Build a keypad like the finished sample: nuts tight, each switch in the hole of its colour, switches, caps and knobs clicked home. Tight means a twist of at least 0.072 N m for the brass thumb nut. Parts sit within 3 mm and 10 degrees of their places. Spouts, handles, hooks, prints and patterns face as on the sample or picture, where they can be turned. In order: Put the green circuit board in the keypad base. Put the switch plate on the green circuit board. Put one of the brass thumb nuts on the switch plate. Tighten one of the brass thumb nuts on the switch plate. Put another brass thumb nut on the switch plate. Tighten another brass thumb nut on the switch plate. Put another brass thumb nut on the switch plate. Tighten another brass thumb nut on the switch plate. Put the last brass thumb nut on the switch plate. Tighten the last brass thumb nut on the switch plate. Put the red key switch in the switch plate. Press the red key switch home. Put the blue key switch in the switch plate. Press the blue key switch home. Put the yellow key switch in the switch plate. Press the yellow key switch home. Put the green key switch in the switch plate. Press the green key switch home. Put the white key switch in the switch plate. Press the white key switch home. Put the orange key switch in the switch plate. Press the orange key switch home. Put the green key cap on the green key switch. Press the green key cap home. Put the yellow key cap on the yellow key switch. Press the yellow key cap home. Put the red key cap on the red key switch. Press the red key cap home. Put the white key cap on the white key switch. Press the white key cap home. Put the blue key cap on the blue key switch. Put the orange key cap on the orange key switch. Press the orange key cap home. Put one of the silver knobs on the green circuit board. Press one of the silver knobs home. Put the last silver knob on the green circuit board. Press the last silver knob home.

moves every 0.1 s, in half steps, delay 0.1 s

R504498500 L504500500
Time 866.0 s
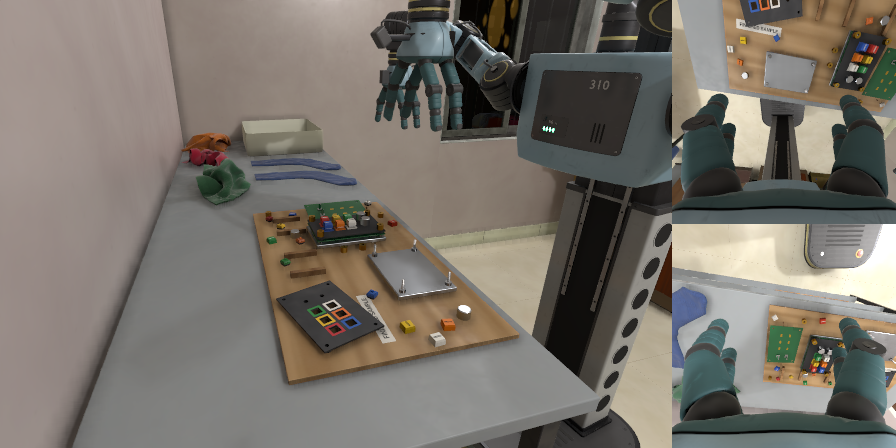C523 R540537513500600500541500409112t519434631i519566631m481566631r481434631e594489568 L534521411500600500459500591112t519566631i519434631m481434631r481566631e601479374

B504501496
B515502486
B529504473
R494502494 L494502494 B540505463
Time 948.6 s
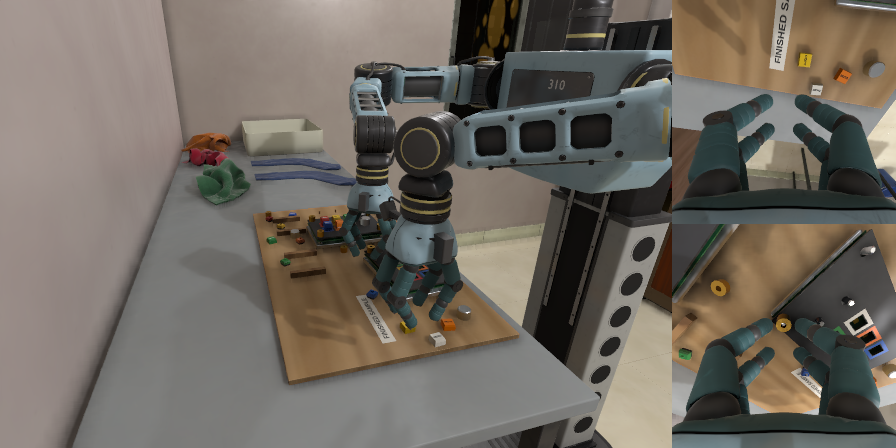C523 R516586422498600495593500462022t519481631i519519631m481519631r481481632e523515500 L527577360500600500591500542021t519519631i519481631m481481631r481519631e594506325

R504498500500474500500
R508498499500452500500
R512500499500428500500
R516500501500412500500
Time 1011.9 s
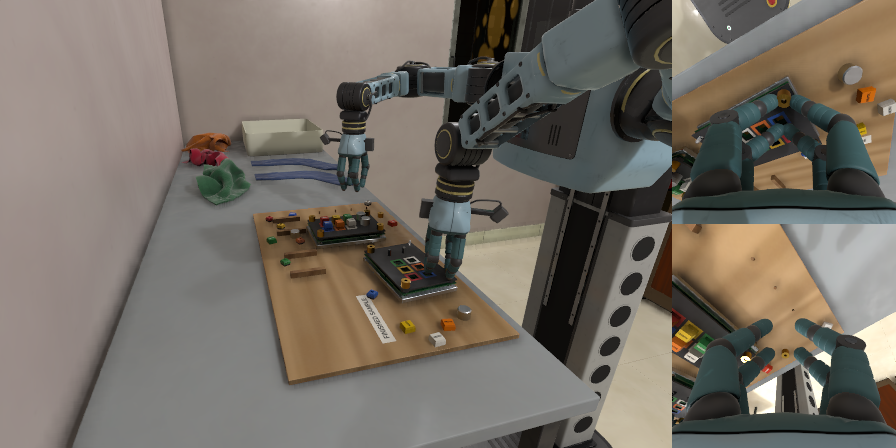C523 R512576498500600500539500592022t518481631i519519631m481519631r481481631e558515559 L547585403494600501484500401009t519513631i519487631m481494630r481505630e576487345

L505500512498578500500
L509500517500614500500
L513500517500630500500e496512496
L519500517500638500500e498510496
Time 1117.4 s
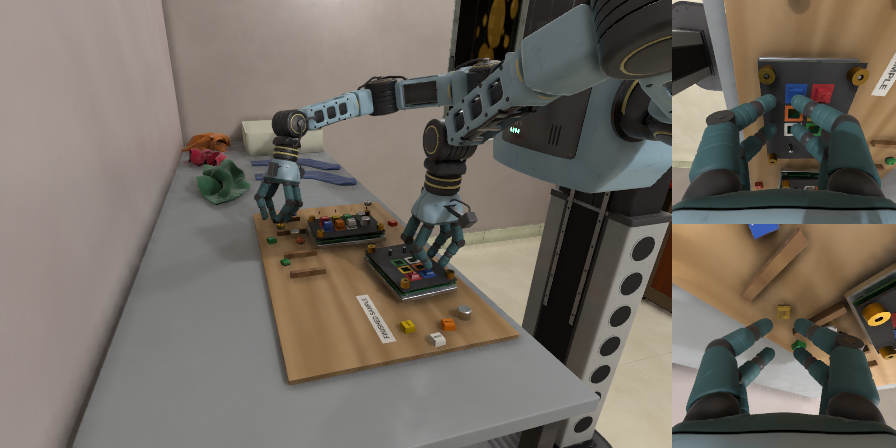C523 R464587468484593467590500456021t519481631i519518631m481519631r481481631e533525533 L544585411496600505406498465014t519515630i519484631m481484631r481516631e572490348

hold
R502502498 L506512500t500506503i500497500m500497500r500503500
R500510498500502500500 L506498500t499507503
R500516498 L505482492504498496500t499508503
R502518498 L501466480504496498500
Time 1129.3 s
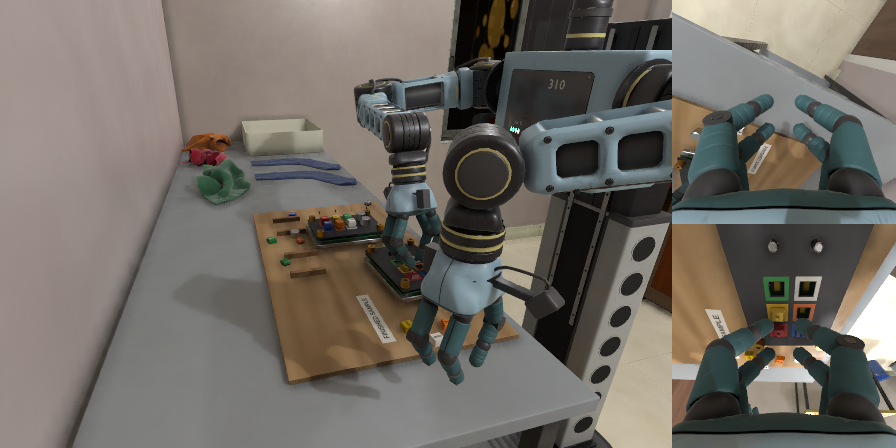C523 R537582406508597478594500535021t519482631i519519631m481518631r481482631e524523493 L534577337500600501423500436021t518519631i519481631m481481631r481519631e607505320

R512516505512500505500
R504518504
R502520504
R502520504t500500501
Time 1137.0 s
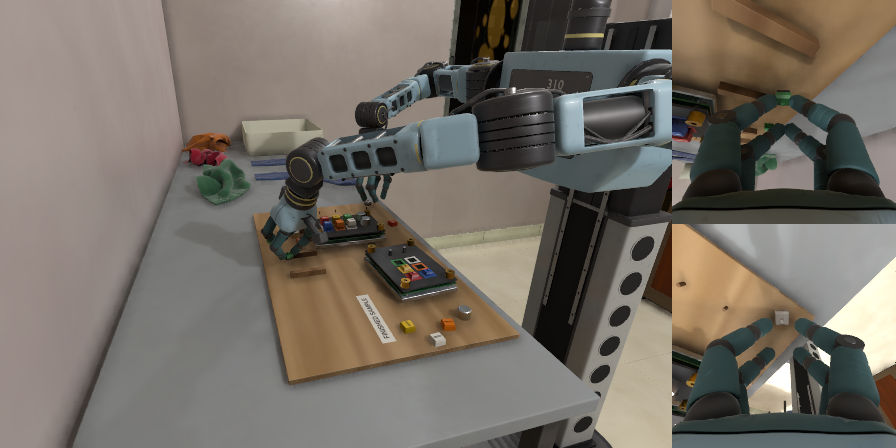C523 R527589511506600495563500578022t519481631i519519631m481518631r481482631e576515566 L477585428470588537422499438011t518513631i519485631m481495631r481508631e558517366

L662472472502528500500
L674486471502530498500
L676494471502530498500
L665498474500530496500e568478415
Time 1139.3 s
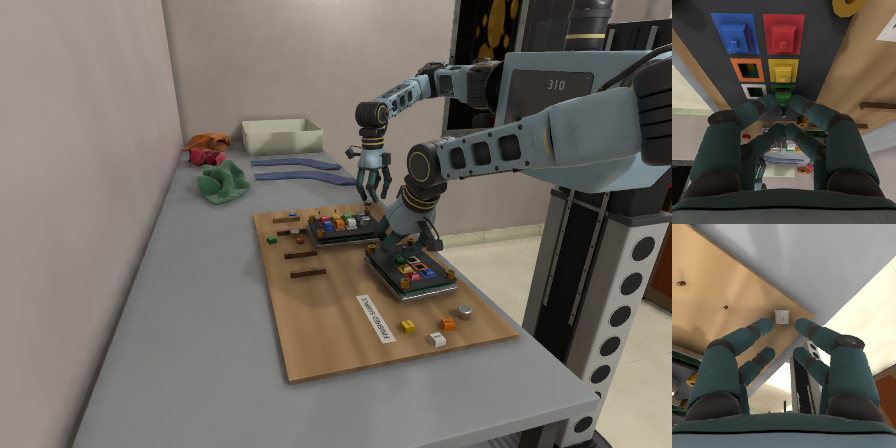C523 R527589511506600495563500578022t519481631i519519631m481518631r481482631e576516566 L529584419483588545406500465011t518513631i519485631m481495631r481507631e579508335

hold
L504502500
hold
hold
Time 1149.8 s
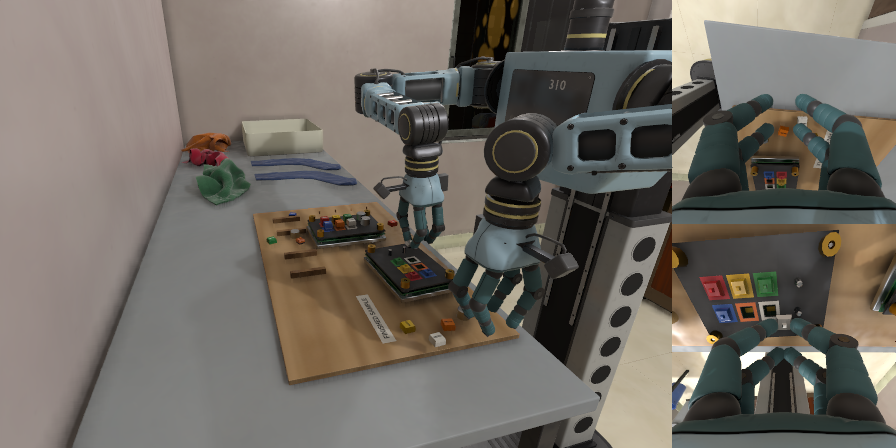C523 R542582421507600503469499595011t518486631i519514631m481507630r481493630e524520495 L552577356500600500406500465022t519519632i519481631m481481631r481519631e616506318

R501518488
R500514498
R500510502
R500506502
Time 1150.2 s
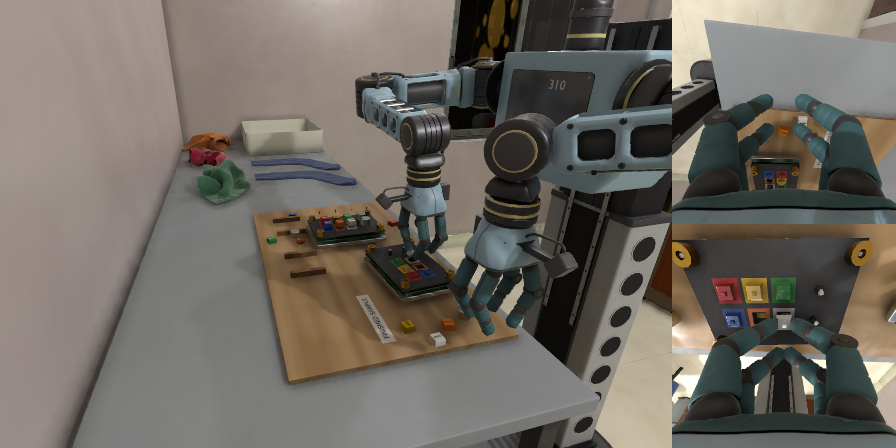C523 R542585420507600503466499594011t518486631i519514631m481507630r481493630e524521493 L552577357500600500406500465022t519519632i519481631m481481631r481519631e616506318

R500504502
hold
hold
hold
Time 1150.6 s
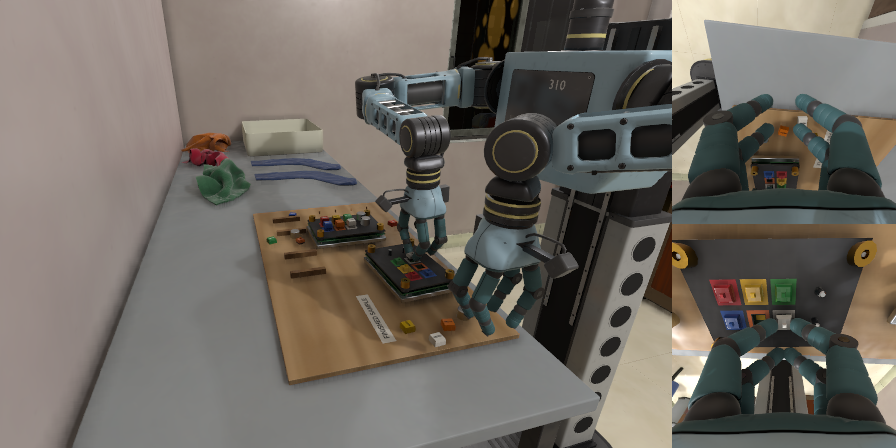C523 R542585420507600503466499594011t518486631i519514631m481507630r481493630e524521493 L552577357500600500406500465022t519519632i519481631m481481631r481519631e616506318

hold
hold
R502500504
R500500506
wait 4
R504500502
R504500502498500500500
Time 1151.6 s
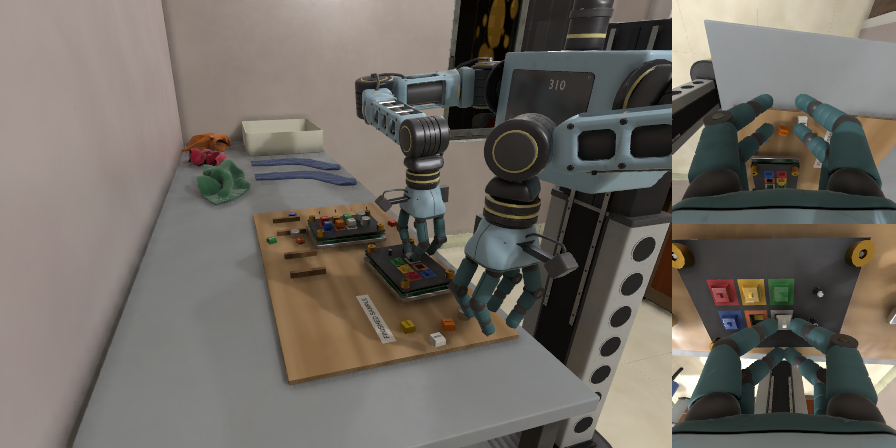C523 R542585420507600503466499594011t518486631i519514631m481507630r481493630e524521493 L552577357500600500406500465022t519519632i519481631m481481631r481519631e616506318

R504502502
R502502502
R502504502
hold
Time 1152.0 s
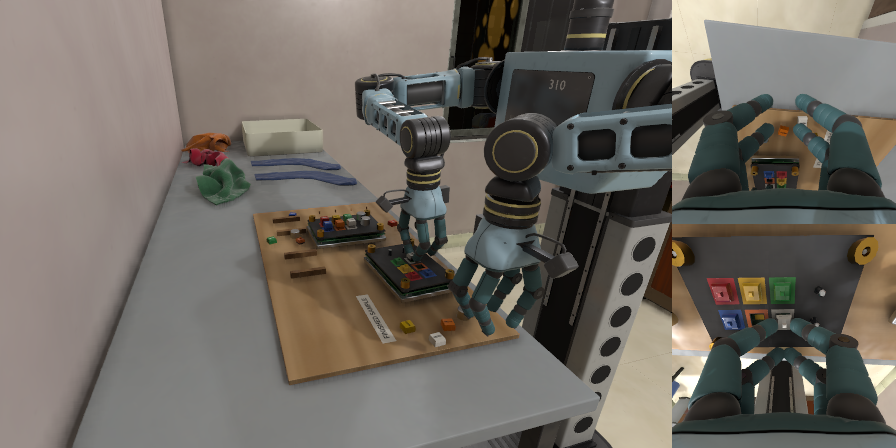C523 R542586420507600502466500594011t518486631i519514631m481507630r481493630e524522493 L552577357500600500406500465022t519519632i519481631m481481631r481519631e616506318

hold
hold
R502496502
R502494502
R502494500
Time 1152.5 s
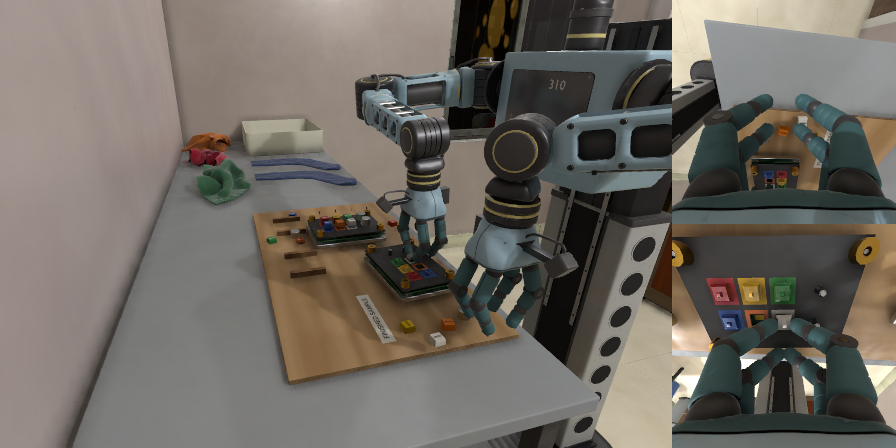C523 R542586420507600502466500594011t518486631i519514631m481507630r481493630e524521493 L552577357500600500406500465022t519519632i519481631m481481631r481519631e616506318

hold
R500500500
R500502502
R500504502
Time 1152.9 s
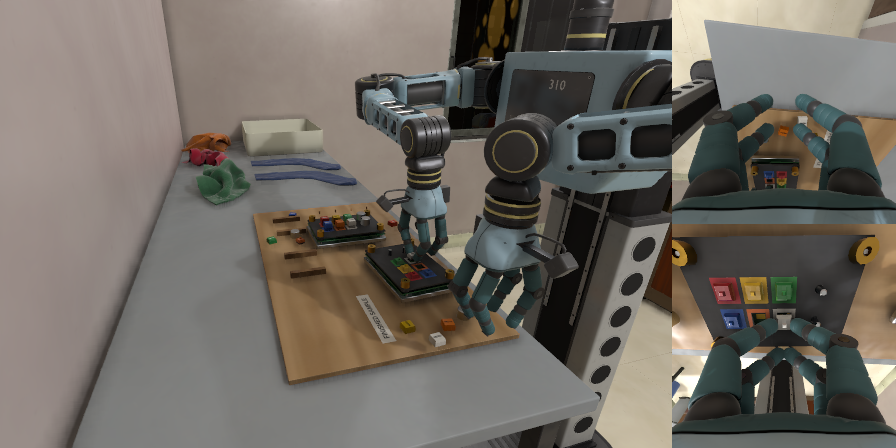C523 R542586419507600502466500594011t518486631i519514631m481507630r481493630e524521493 L552577357500600500406500465022t519519632i519481631m481481631r481519631e616506318

R502504502
hold
hold
hold
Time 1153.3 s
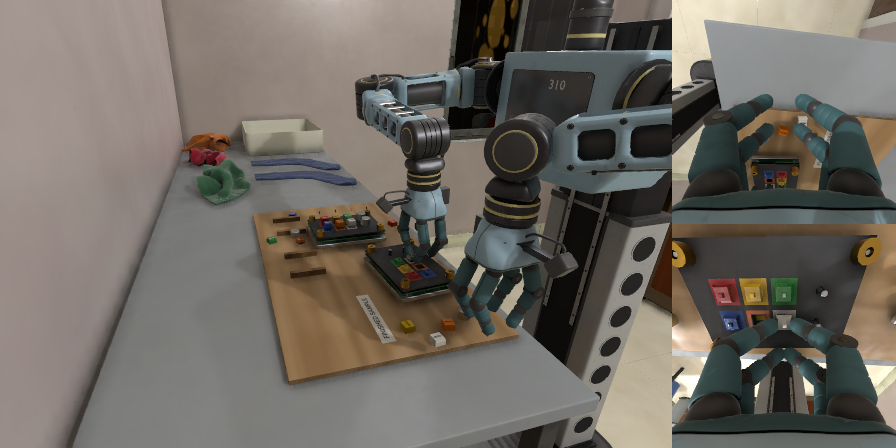C523 R542586419507600502466500594011t518486631i519514631m481507630r481493630e524522493 L552577357500600500406500465022t519519632i519481631m481481631r481519631e616506318

Rt500502500i500496499m500498500r500502500
Rt500501500i500500501m500499500r500499500
Rt500498500i500502500m500502500r500498500
Rt500496500i500505500m500504500r500496500
Rt500493500i500507500m500511500r500490500
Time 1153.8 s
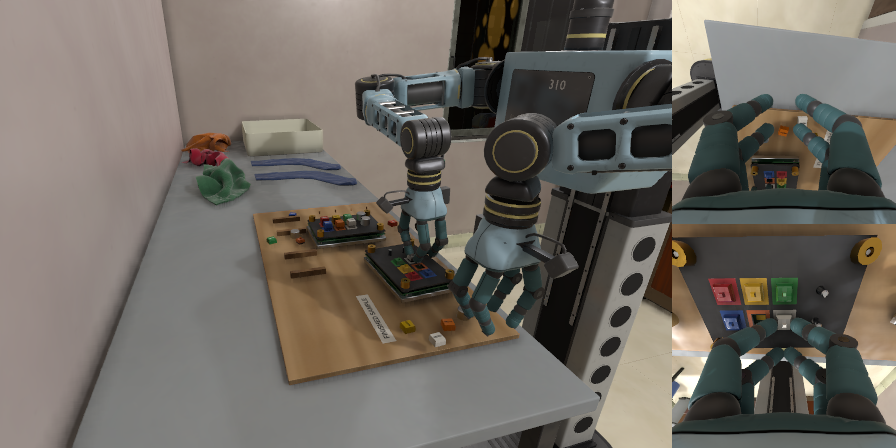C523 R542586419506600502466500594014t518485631i519515632m481508631r481492631e524522493 L552577357500600500406500465022t519519632i519481631m481481631r481519631e616506318

Rt500495499i500507499
Rr500493500
Rt500501500i500504500m500504500
Ri500499500r500498500
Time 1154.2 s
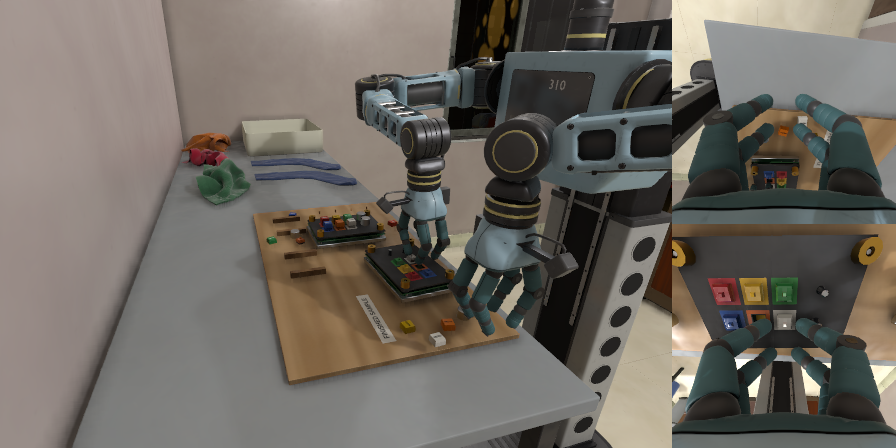C523 R542586419507600502466500594026t518480631i519521631m481517631r481483631e524522493 L552577357500600500406500465022t519519632i519481631m481481631r481519631e616506318

Ri500497500
hold
hold
R500492502
R502486502
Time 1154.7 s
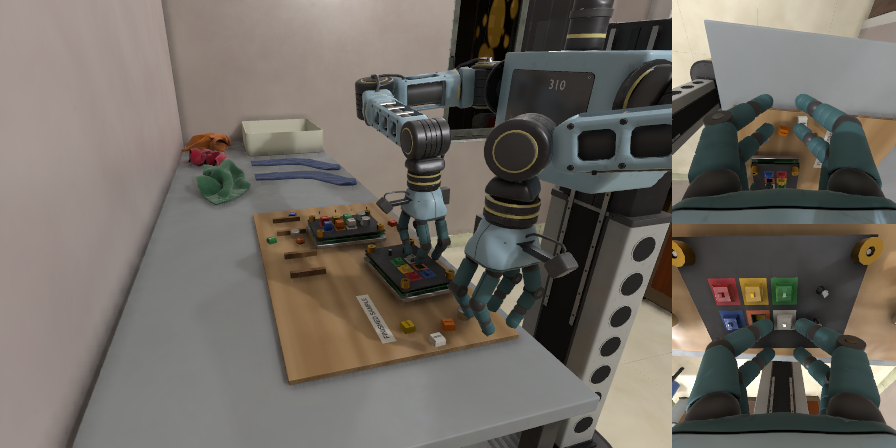C523 R542586419507600502466500594022t518481631i519519631m481519631r481481631e524522493 L552577357500600500406500465022t519519632i519481631m481481631r481519631e616506318

R504478496
R507476487
R509484479
R508496475
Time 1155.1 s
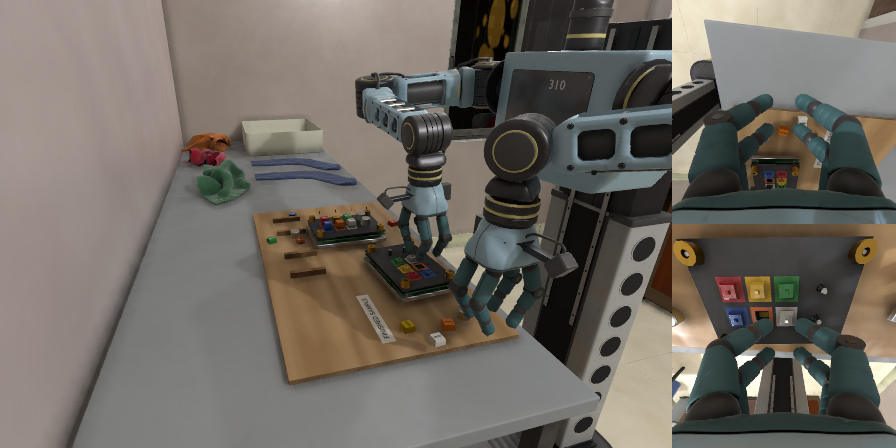C523 R543583418507600502466500594022t518481631i519519631m481519631r481481631e524520491 L552577357500600500406500465022t519519632i519481631m481481631r481519631e616506318

R507508481
R505516492
R502518500
R502518502
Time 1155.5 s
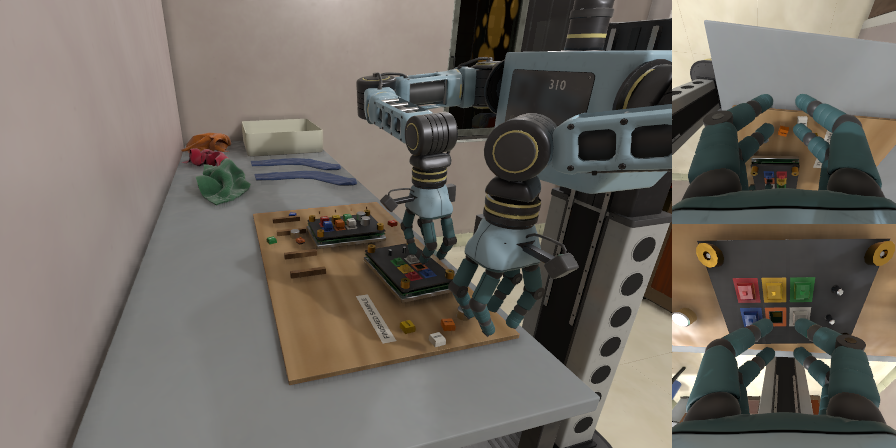C523 R544584415507600502466500594022t518481631i519520631m481519631r481481631e525521488 L552577356500600500406500465022t519519632i519481631m481481631r481519631e616506318

R502520502i500499501
R502522500
hold
Ri500500503
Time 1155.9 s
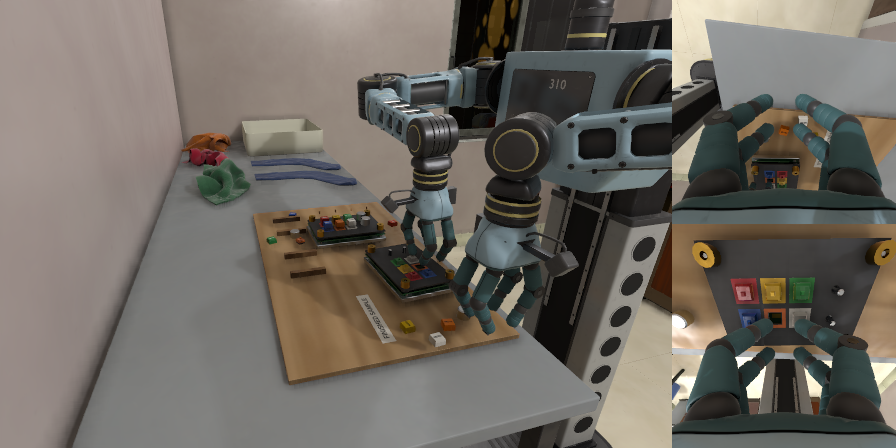C523 R544585415505600503466499594022t518481631i519519629m481519631r481481631e525521488 L552577357500600500406500465022t519519632i519481631m481481631r481519631e616506318

hold
hold
R502504500i500500504 L503494490
R500490500498500496500 L507488479
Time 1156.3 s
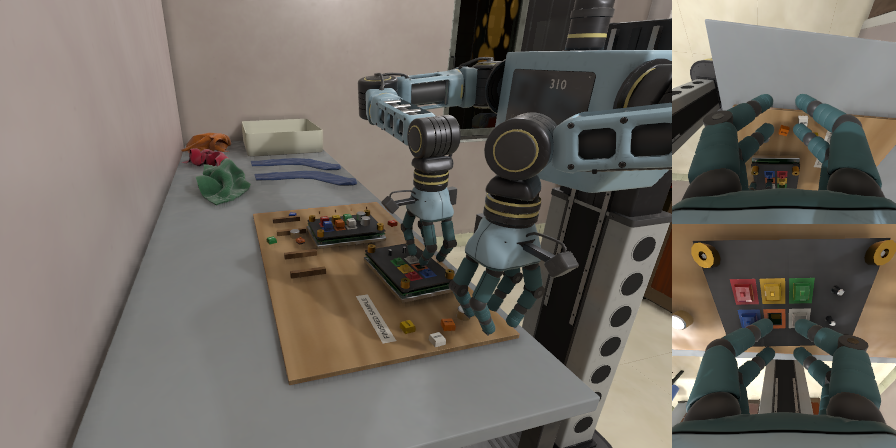C523 R544585415505600503466499594021t518481631i519519630m481519631r481481631e525521488 L552577357500600500406500465022t519519632i519481631m481481631r481519631e616506318

R496480502498512496500 L511488463
R486474507500526496500 L515492453
R471472516500548496500i500499500 L515498455500500500500
R454476523500568496500i500500498 L513502463
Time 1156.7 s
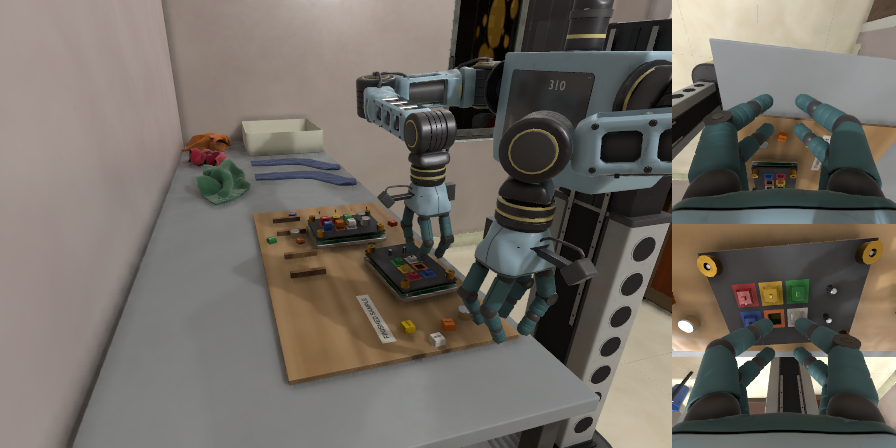C523 R542581416507600502478500598022t518481631i519519633m481519631r481481631e524520490 L554575349500600500406500465022t519519632i519481631m481481631r481519631e623509317

R434482531500588494500i500500498 L508504477
R420488536500602494500 L503506490
R412490537498608494500
R409492539498610496500
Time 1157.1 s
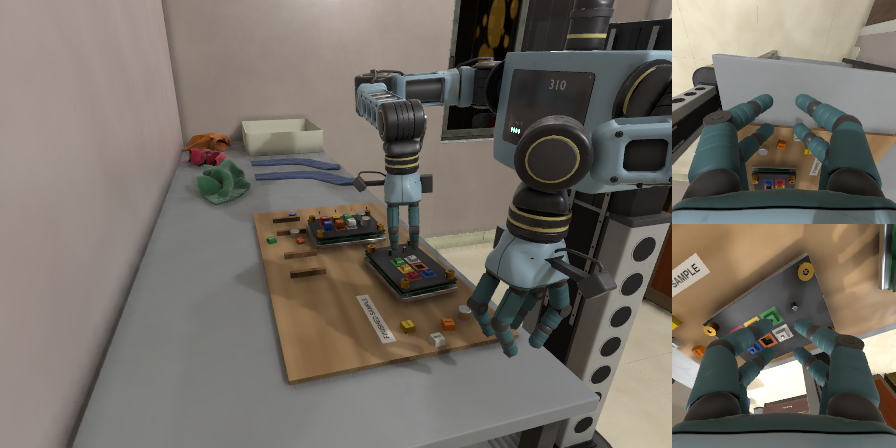C523 R529579421510599497532500595021t518481631i519519631m481519631r481481631e524520499 L554576346500600500406500465022t519519632i519481631m481481631r481519631e625510317

R407494541498610496500
R407496543498612496500
R403498545496612498500 L502500502
R403498547496612498500e505494546
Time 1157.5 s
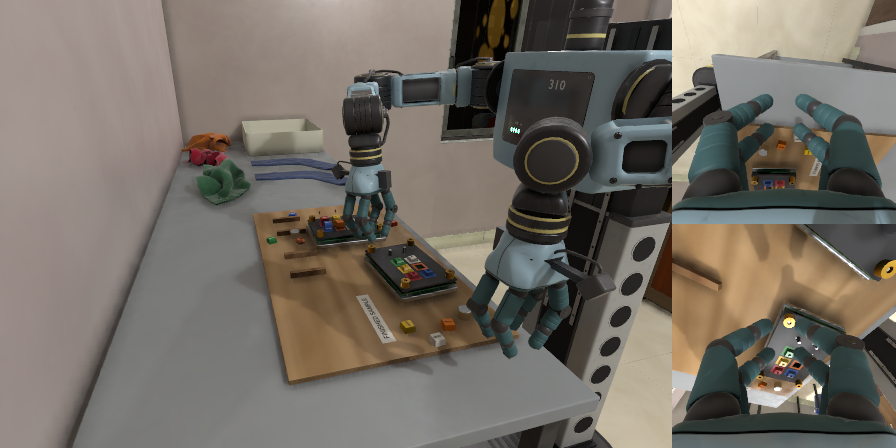C523 R514578427508599489582500557022t518481631i519519631m481519631r481481631e524520509 L554576346500600500406500465022t519519632i519481631m481481631r481519631e625510317

R401498549494610498500e507494546
R401498551494610500500e507492540
R400498553494610500500
R400500555494612502500
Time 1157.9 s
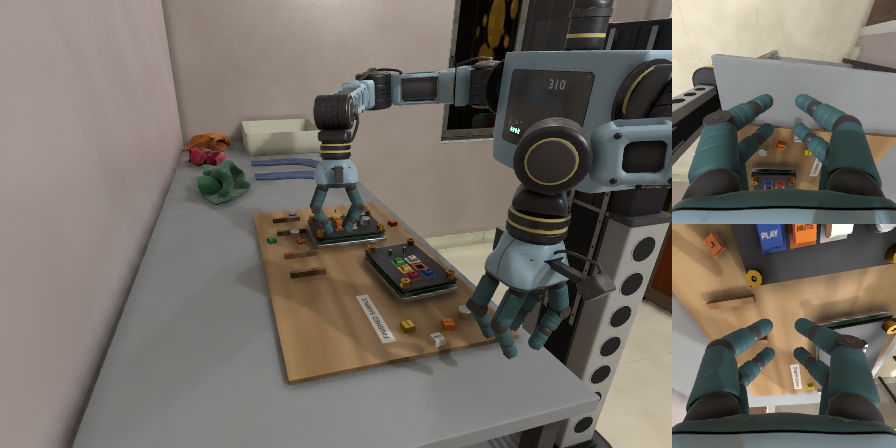C523 R497578435500599483600500497022t518481631i519519631m481519631r481481631e525519516 L554577346500600500406500465022t519519632i519481631m481481631r481519631e625510317

R404506557494610502500
R410514557496608504500
R425528550496598504500
R443538540496586504500
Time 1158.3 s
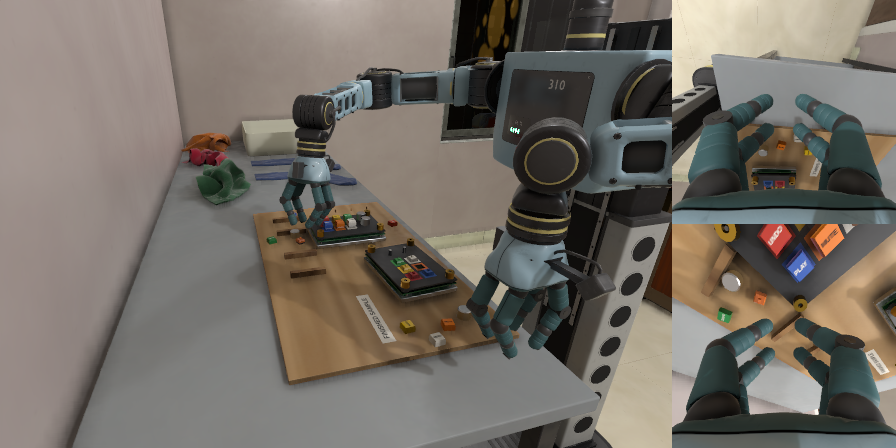C523 R481580444488598484579500439022t518481631i519519631m481519631r481481631e526519519 L554577346500600500406500465022t519519632i519481631m481481631r481519631e625510317

R466542527498568504500
R483540515498550502500
R495528508500530502500
R498518504
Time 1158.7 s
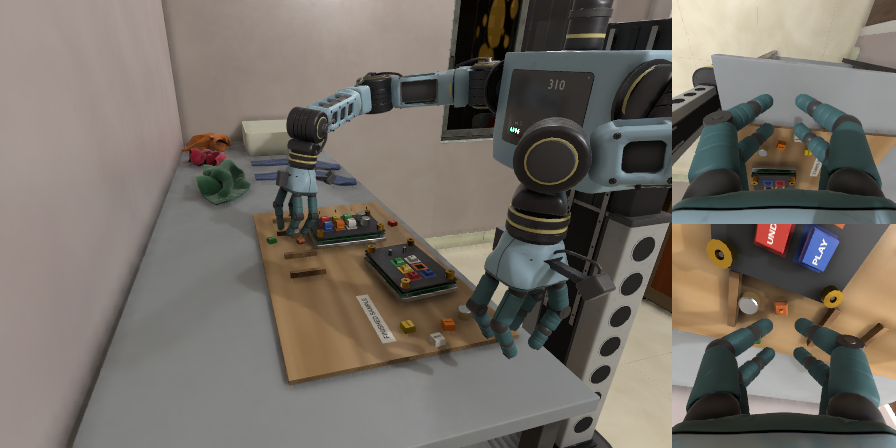C523 R476586448482598488555500417022t518481631i519519631m481519631r481481631e527522519 L554577346500600500406500465022t519519632i519481631m481481631r481519631e625510317

hold
hold
hold
hold
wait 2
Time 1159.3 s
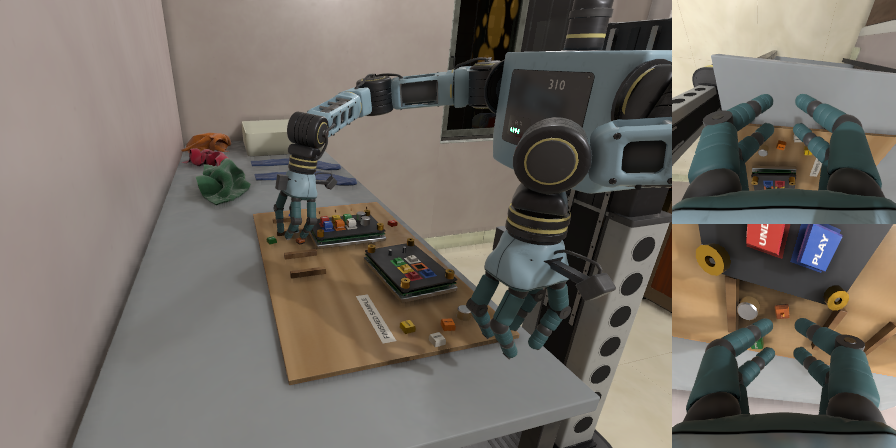C523 R476588448482598489554500416022t518481631i519519631m481519631r481481631e527522519 L554577346500600500406500465022t519519632i519481631m481481631r481519631e625510317

L502498504
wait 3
R502508500498490500500
R502514498498480500500
R500520498500480500500
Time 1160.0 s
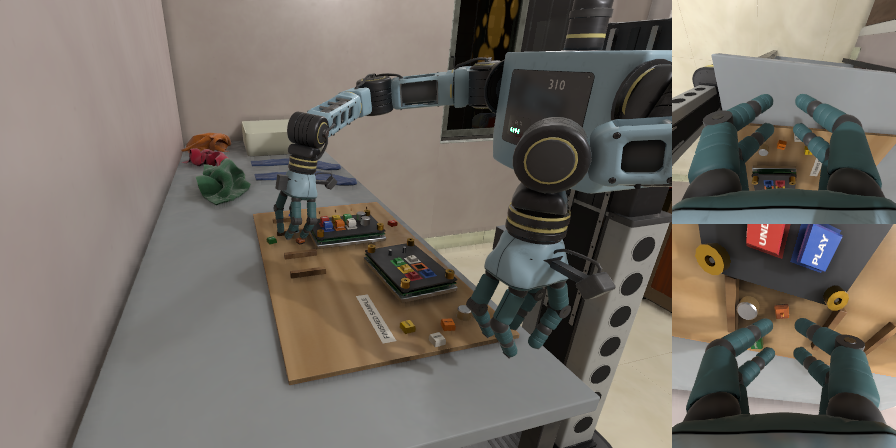C523 R476588448482598488556500417022t518481631i519519631m481519631r481481631e527523519 L555576346500600500406500465022t519519632i519481631m481481631r481519631e625510317

R500518498
R500516500
R502512502
hold
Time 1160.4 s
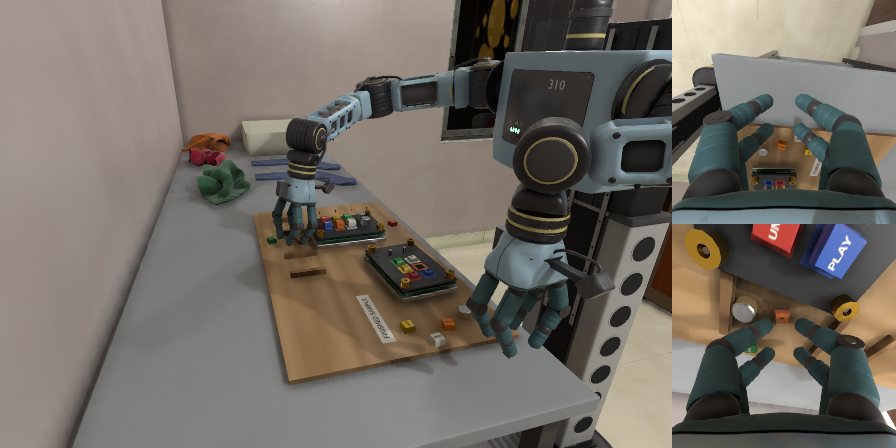C523 R476591447483598487562500421022t518481631i519519631m481519631r481481631e527524518 L554576346500600500406500465022t519519632i519481631m481481631r481519631e625510317

hold
hold
hold
Rt500505500i500495500m500495500r500505500
hold
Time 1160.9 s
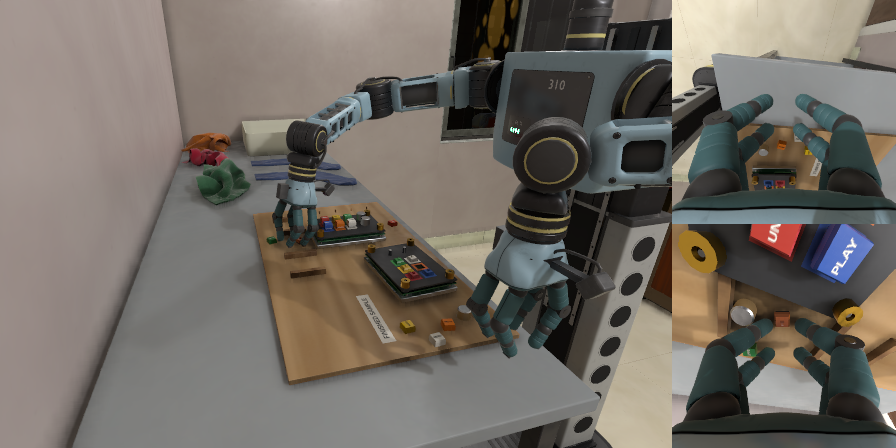C523 R476592447483598487562500421020t518482631i519518631m481518631r481482631e527524518 L554576346500600500406500465022t519519632i519481631m481481631r481519631e625510317

Rt500505500i500495500m500495500
Rt500505500i500495500m500495500r500505500
Rt500501500i500499500m500495500
Rm500495500r500505500
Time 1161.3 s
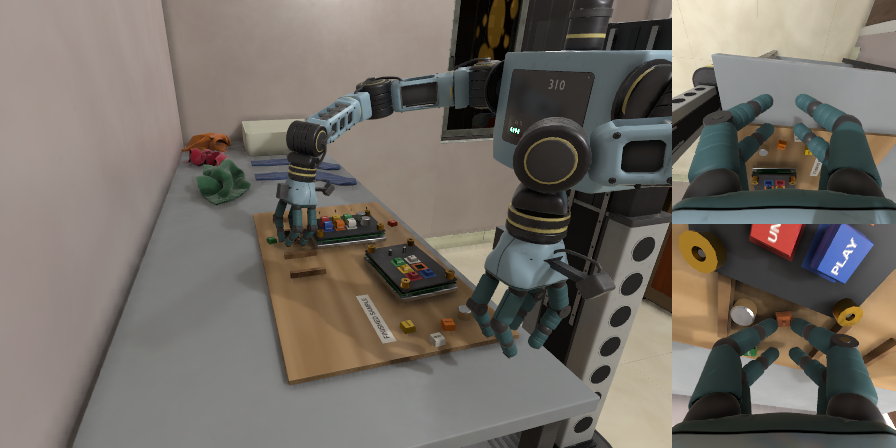C523 R476592447483598487562500421012t518486632i519515632m481512631r481488631e527524518 L555576346500600500406500465022t519519632i519481631m481481631r481519631e625510317

Rm500495500r500505500
Rm500495500r500505500
Rm500495500r500505500
Rt500503499i500496499m500498499r500502499
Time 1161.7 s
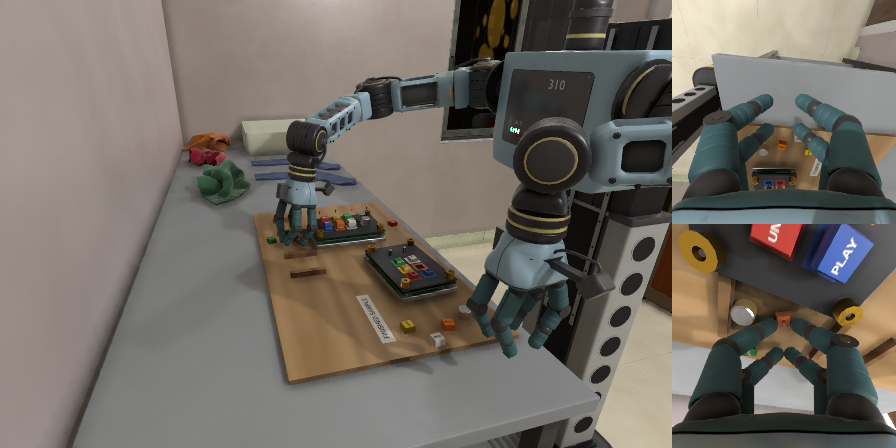C523 R476592447483598487562500421012t518486631i519514631m481507631r481493631e527524518 L554576346500600500406500465022t519519632i519481631m481481631r481519631e625510317

Rt500505499i500493498m500496498r500504498
hold
Rm500496498
Rt500504498
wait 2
R502488502
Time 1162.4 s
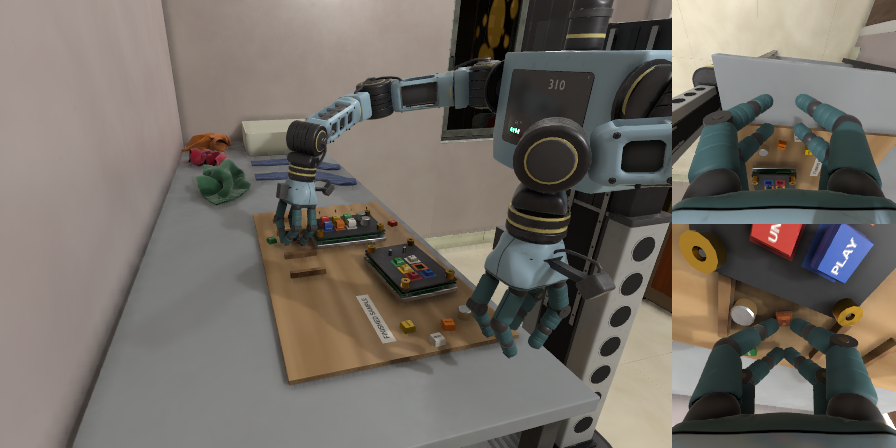C523 R476592447483598487562500421010t518487631i519514631m481506631r481493631e527524518 L554576346500600500406500465022t519519632i519481631m481481631r481519631e625510317

R502476502498498500500
R504460500498492500500
R512448495500482500500
R535436479500468500500
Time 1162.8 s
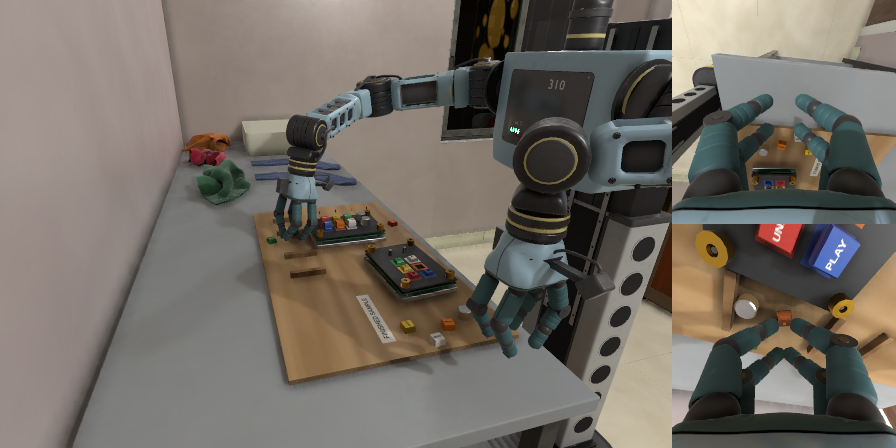C523 R477587447483598486565500424010t518487631i519514631m481506631r481493631e527523519 L554576346500600500406500465022t519519632i519481631m481481631r481519631e625510317

R563434461500454500500
R596450441500444500500e495474492
R621470427500436500500e495486484
R634488418500432500500e492494471
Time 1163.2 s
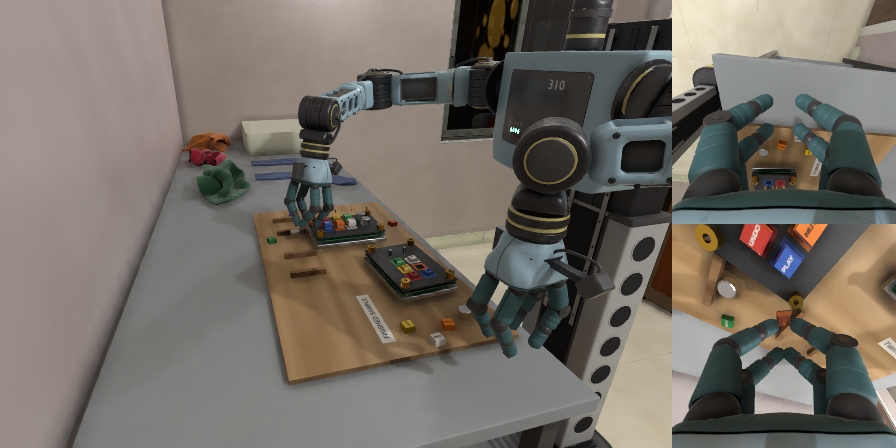C523 R489578438487598482584501446010t518487631i519514631m481506631r481493631e526519519 L555576346500600500406500465022t519519632i519481631m481481631r481519631e625510317

R642496415500428498500 L500498502
R644500415500428498500
R646502415500428498500
R644504417500430498500
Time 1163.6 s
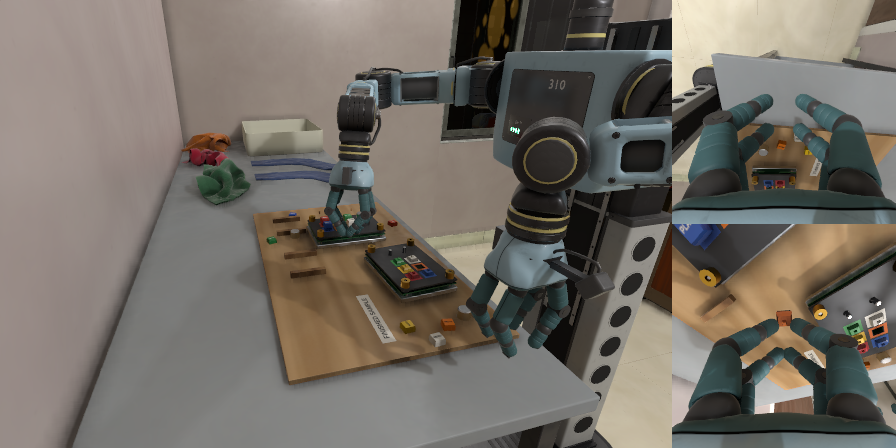C523 R513578424496598479599501483010t518487631i519514631m481506631r481493631e525519512 L554576346500600500406500465022t519519632i519481631m481481631r481519631e624510317

R642506419500430498500
R629510428498436498500
R614514438498444500500
R587520456498456500500
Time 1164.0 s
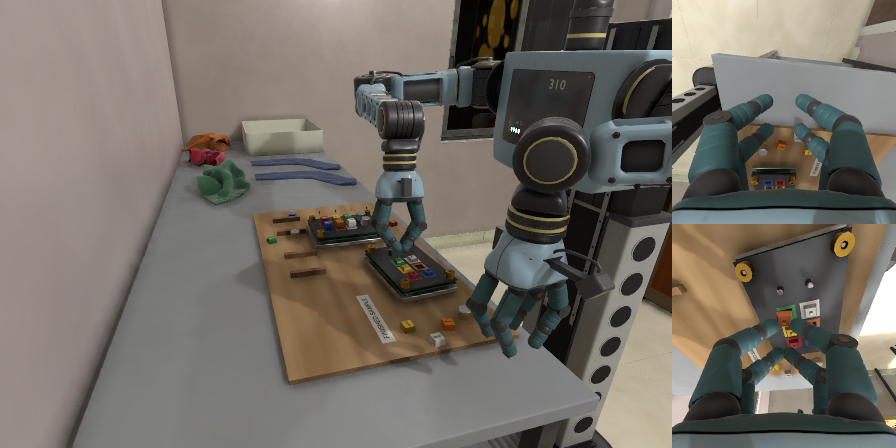C523 R534579411504598479598500520010t518487631i519514631m481506631r481493631e524521499 L554576346500600500406500465022t519519632i519481631m481481631r481519631e624510317

R562524469498468500500
R535522483500480498500
R518518493
R506512500t500503499i500493497
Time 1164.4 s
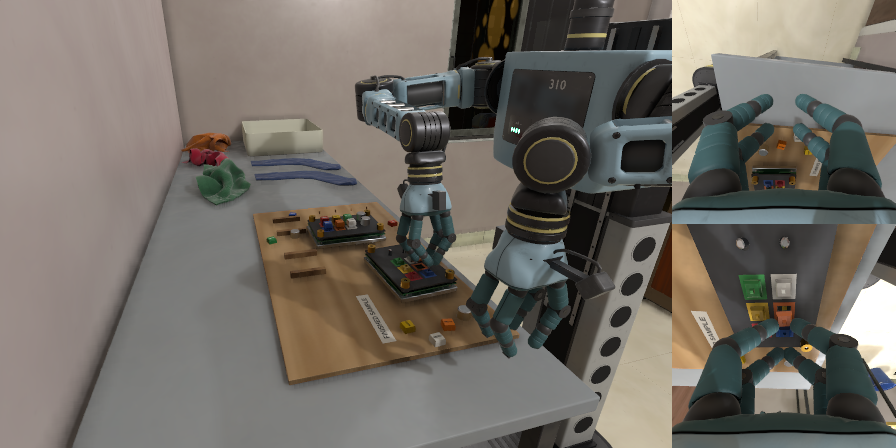C523 R542583406507598480594500535010t518487631i519514631m481506631r481493631e524523493 L554576346500600500406500465022t519519632i519481631m481481631r481519631e624510317

R502508502
R500506504
hold
hold
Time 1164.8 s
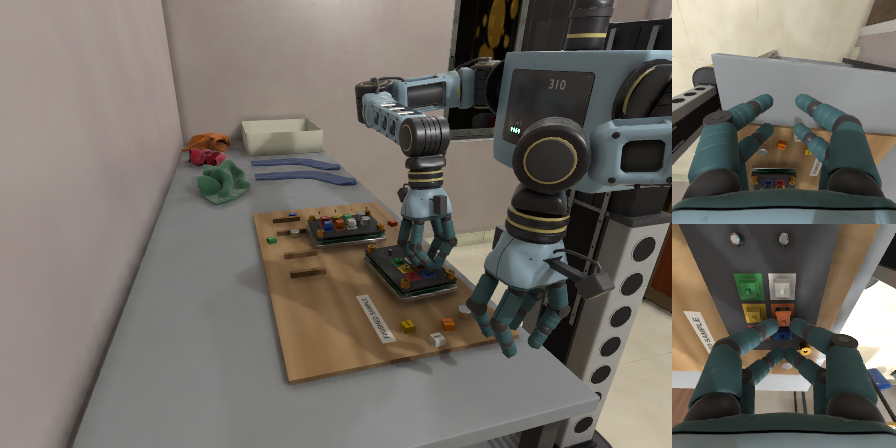C523 R542584407508598480594500535010t518487631i519513631m481506631r481493631e524524493 L554576346500600500406500465022t519519632i519481631m481481631r481519631e624510317

hold
R502500502
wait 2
R500500500498506500500
R498502500498510500500
R498502500
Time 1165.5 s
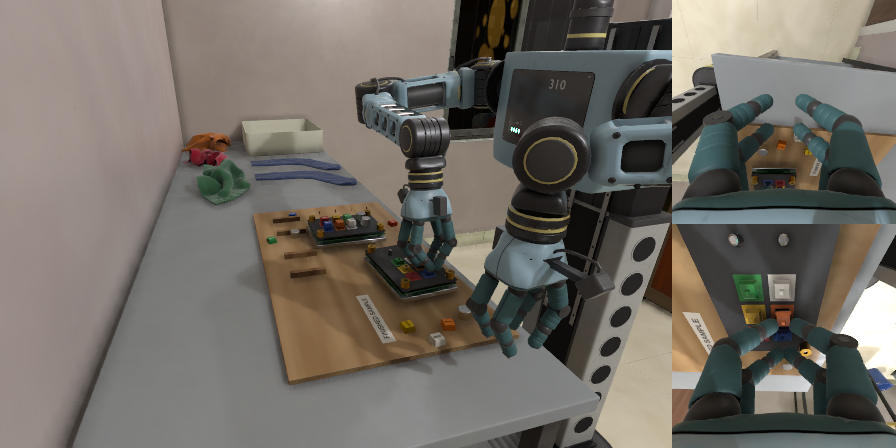C523 R542585406507598479594500533010t518487631i519513631m481506631r481493631e524524493 L554576346500600500406500465022t519519632i519481631m481481631r481519631e624510317

R500504500
R500504500500502500500
hold
hold
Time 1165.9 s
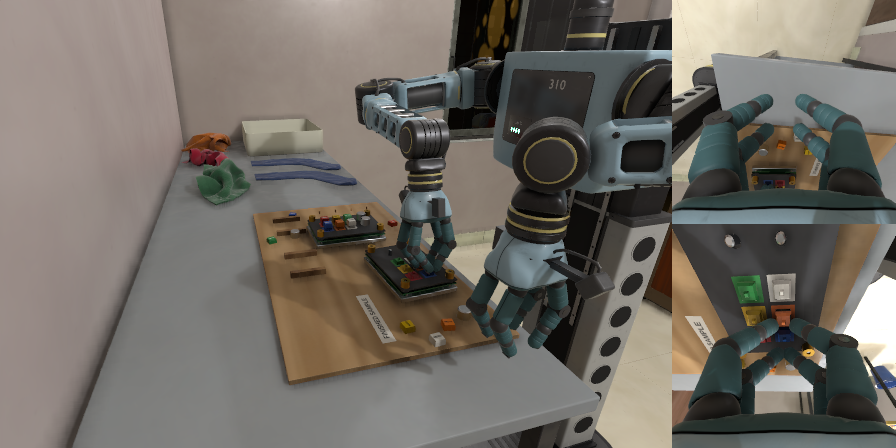C523 R542585406507598479595500530010t518487631i519513631m481506631r481493631e524524493 L554576346500600500406500465022t519519632i519481631m481481631r481519631e624510317

hold
Rt500501500i500498500m500498499r500502499
Rt500499500i500501500m500501500r500501500
Rt500497500i500503500m500502500r500498500
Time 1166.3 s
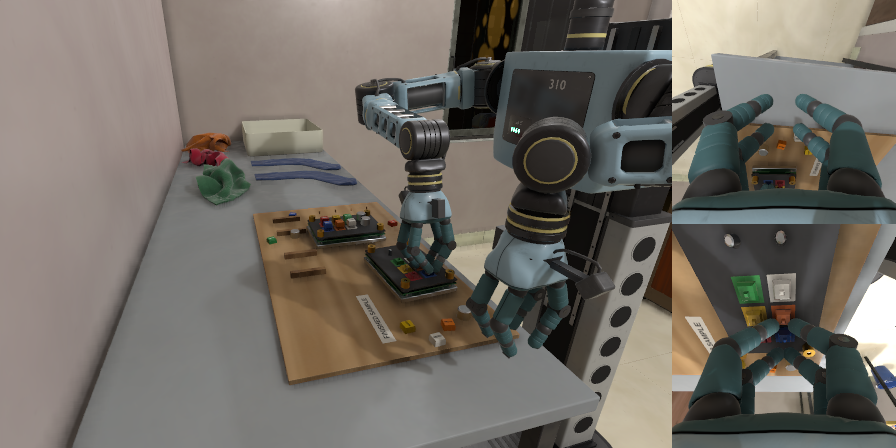C523 R542585406507598479595500530009t518487631i519513631m481507631r481493631e524524493 L554576346500600500406500465022t519519632i519481631m481481631r481519631e624510317

Rt500495500i500505500m500504500r500495500
Rt500495500i500505500m500504500r500495500
Rt500497500i500503500
Rt500498500i500500501
